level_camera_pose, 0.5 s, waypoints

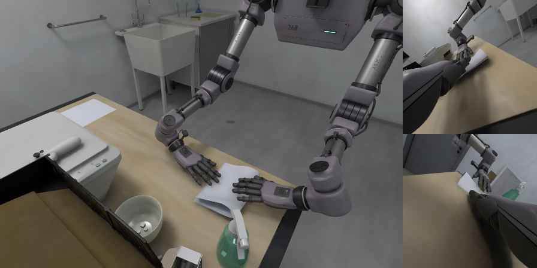R -12 646 573, 26 94 -24, 69 -35 -63, 31, tips 55 104 74, 31 145 95, 5 155 99, -20 146 96, -44 123 85. L 194 613 430, -26 95 17, 84 31 -45, 28, tips 56 -104 74, 30 -142 98, 5 -150 105, -20 -144 98, -44 -123 85. Base. Camera 1347, 0 61 80, 100 1 0
R497662393526594476569465437031t500500500i500500500m500500500r500500500l500500500 L548653357474595517584531455028t500500500i500500500m500500500r500500500l500500500 B500500500

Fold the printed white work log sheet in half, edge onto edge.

R498663394524595478570468436030i500500498m500497502r500497504l500501499 L552653355475595518584531455029i500499499m500497497
